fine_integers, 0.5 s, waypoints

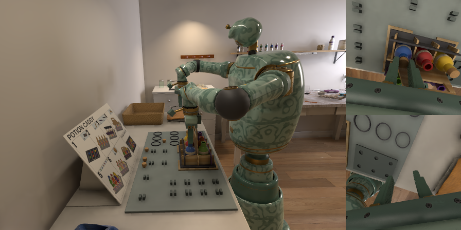R 398 -211 183, -1 0 -100, 57 -82 -1, 42. L 391 176 131, 0 0 -100, -1 -100 0, 19. Base. Camera 470 970 496, -1 -95 -30, -100 1 -3
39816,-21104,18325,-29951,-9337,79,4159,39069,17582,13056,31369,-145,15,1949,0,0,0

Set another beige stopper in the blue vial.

39839,-21097,18300,-29950,-9337,85,4159,39043,17629,12392,31375,-151,3,0,22,-15,-3
